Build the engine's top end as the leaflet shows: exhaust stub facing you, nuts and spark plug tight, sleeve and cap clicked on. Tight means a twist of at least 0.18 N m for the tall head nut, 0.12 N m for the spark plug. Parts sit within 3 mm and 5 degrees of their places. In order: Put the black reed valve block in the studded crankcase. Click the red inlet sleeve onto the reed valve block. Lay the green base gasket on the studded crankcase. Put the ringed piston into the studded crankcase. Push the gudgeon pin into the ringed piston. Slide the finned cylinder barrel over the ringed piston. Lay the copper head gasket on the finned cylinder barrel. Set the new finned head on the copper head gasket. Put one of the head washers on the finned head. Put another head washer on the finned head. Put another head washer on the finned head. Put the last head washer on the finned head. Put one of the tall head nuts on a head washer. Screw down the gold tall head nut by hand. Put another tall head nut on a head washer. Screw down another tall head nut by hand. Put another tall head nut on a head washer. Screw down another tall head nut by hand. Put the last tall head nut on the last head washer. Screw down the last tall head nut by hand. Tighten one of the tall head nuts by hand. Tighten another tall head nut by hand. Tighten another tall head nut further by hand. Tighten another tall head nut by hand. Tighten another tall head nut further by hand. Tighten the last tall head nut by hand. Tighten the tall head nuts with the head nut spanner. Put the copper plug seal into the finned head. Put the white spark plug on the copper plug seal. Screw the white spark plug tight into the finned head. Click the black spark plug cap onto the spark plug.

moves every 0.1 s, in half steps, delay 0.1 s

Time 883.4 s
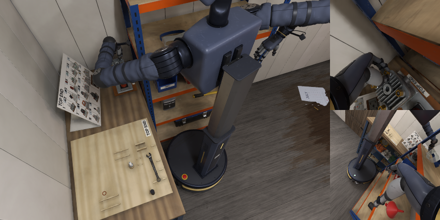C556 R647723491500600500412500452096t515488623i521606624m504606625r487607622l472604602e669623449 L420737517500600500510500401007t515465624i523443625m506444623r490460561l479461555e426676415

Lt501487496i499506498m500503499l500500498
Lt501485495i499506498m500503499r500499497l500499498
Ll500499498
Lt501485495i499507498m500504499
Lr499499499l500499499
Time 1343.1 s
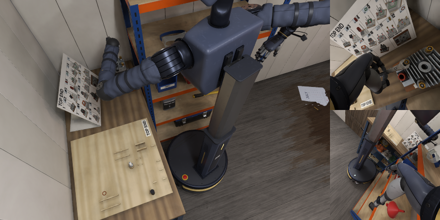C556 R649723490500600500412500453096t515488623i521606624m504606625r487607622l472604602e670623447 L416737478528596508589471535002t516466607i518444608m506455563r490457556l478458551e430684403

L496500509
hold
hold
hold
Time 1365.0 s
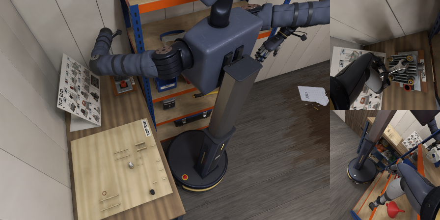C556 R648723490500600500412500453096t515488623i521606624m504606625r487607622l472604602e670623447 L407734501519593468575465444002t518467607i519444608m506455563r490457556l478458551e425664423

L504498507
hold
hold
hold
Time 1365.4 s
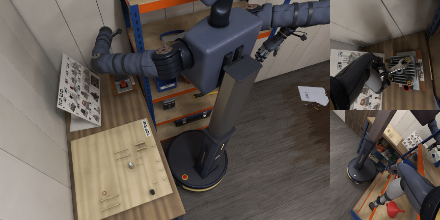C556 R648723490500600500412500453096t515488623i521606624m504606625r487607622l472604602e670623447 L407734502520592466574463443002t518467607i519444608m506455563r490457556l478458551e426664426

hold
hold
hold
L502500501
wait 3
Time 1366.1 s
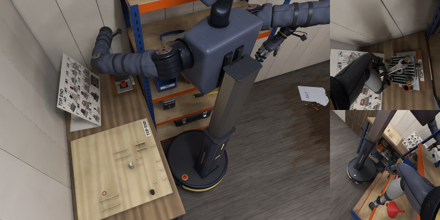C556 R648723490500600500412500453096t515488623i521606624m504606625r487607622l472604602e670623447 L408734502520592466574463443002t518467607i519444609m506455563r490457556l478458551e426664426

hold
hold
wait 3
L501498498498496500500
L505496497496494501500
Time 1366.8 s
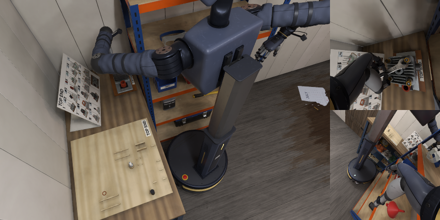C556 R648723490500600500412500453096t515488623i521606624m504606625r487607622l472604602e670623447 L408734502520592466574463443002t518467607i519444609m506455563r490457556l478458551e426664426

L508496498495492503500
L506496499495492503500
L505498503
L505498505
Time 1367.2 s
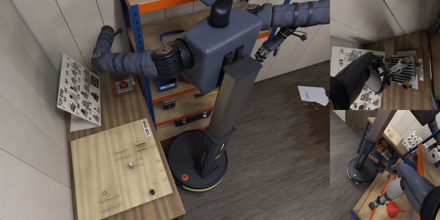C556 R648723490500600500412500453096t515488623i521606624m504606625r487607622l472604602e670623447 L409734502520591464577463449002t518467607i519444609m506455563r490457556l478458551e426664427

hold
hold
hold
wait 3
L501500504
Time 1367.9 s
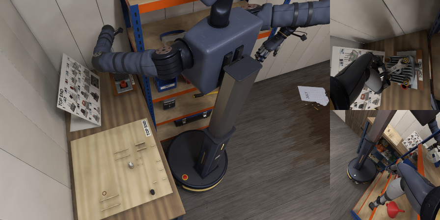C556 R648723490500600500412500453096t515488623i521606624m504606625r487607622l472604602e670623447 L409734502520591464578463449002t518467607i519444608m506455563r490457556l478458551e426664428

L503500505
L504500507
L503498505
L503498503
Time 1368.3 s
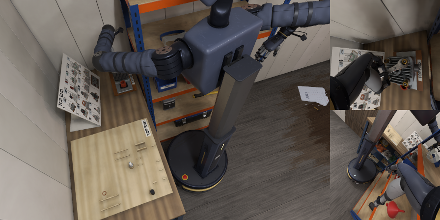C556 R648723490500600500412500453096t515488623i521606624m504606625r487607622l472604602e670623447 L410734503520591464578462449002t518467607i519444608m506455563r490457556l478458551e427664429

hold
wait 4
L499500502500506500500
L497500505500510500500
L497498503500508500500
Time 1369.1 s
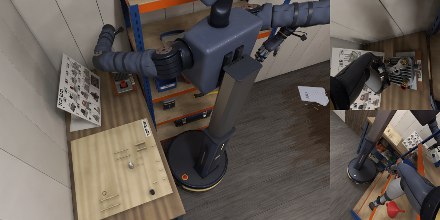C556 R648723490500600500412500453096t515488623i521606624m504606625r487607622l472604602e670623447 L410734504520591463577463448002t518467607i519444609m506455563r490457556l478458551e427664429

L498498500
hold
hold
hold
hold
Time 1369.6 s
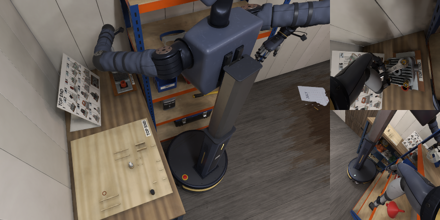C556 R648723490500600500412500453096t515488623i521606624m504606625r487607622l472604602e670623447 L409734504518591463575463445002t518467607i519444608m506455563r490457556l478458551e427664430

L500500498
hold
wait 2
L498498500500504500500
L497498503500508500500
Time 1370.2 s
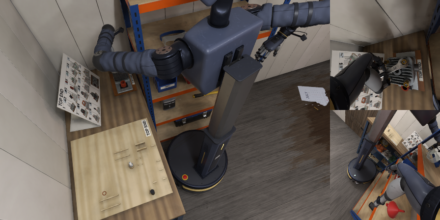C556 R648723490500600500412500453096t515488623i521606624m504606625r487607622l472604602e670623447 L409734504518591463575463445002t518467607i519444608m506455563r490457556l478458551e427664429

hold
hold
L500500500
hold
hold
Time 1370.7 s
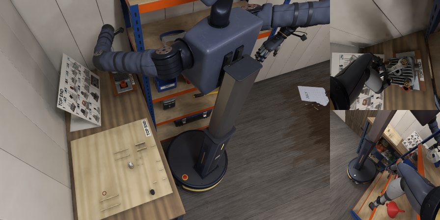C556 R648723490500600500412500453096t515488623i521606624m504606625r487607622l472604602e670623447 L409734505517591462573463443002t519467607i519444608m506455563r490457556l478458551e427664430

L499500502500504500500
L497500503500508500500
hold
Lt500493495i500504498
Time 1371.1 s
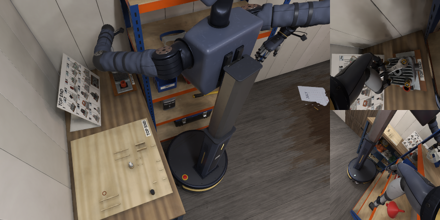C556 R649723490500600500412500453096t515488623i521606624m504606625r487607622l472604602e670623447 L409734505516591462571463441002t519467608i519444608m506455563r490457556l478458551e427664430

hold
hold
L497500503500504500500
L495498505500508500500
hold
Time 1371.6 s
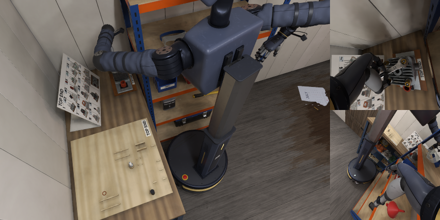C556 R649723490500600500412500453096t515488623i521606624m504606625r487607622l472604602e670623447 L409734505515591461570463440002t519467607i519444608m506455563r490457556l478458551e427664430

hold
hold
L495500503
hold
hold
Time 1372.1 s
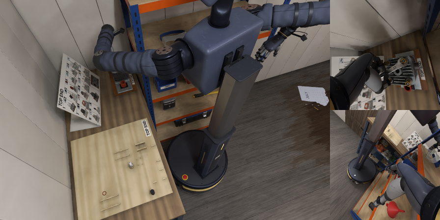C556 R649723490500600500412500453096t515488623i521606624m504606625r487607622l472604602e670623447 L408734505514591461569462438002t519467608i519444608m506455563r490457556l478458551e427664430

L498500500500492500500
L501500498500486500500
L503500495500484500500
L504500493500484500500
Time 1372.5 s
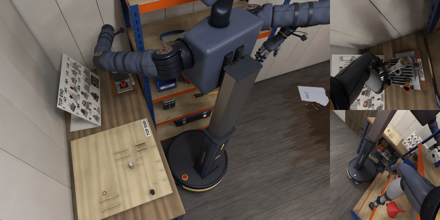C556 R649723490500600500412500453096t515488623i521606624m504606625r487607622l472604602e670623447 L409734505516591462572463441002t518467607i519444608m506455563r490457556l478458551e427664430

L505498495500490500500
L503498497500496498500
hold
L500500500
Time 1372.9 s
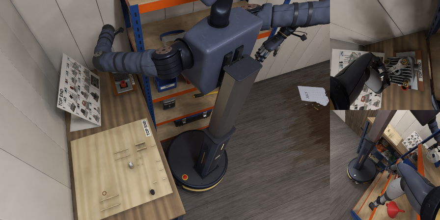C556 R648723490500600500412500453096t515488623i521606624m504606625r487607622l472604602e670623447 L409734504519591463576462447002t518466607i519444608m506455563r490457556l478458551e427665429

hold
L500500498
L499500496
L496500493
